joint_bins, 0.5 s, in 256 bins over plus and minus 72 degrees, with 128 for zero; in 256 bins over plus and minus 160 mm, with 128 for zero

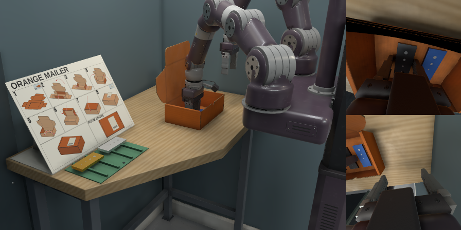R joints 29 22 16 109 0 33 -30, 379 -363 161, 0 0 -100, 2 -100 0, 94. L joints -39 59 9 80 -1 32 40, 428 -107 15, 1 1 -100, -1 -100 -1, 56. Torso joints 780. Base. Camera -168 1107 582, 45 -80 -39, -87 -50 1

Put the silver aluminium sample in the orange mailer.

128 128 128 128 128 128 128 255 133 102 127 146 128 137 90 151 128 128 128 128
